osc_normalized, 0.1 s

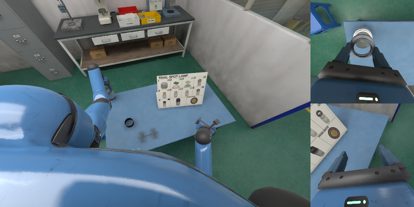R 452 -237 160, 70 -30 -64, -39 -92 0, 94. L 512 604 146, 0 -1 -100, 42 -91 0, 65. Base. Camera 95 22 849, 50 16 -85, 31 -95 0

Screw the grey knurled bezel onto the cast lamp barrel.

[0.000, 0.000, 0.000, 0.000, 0.000, 0.000, -1.00, 0.016, 0.009, -0.042, 0.000, 0.000, 0.000, -0.17, 0.000, 0.000, 0.000]
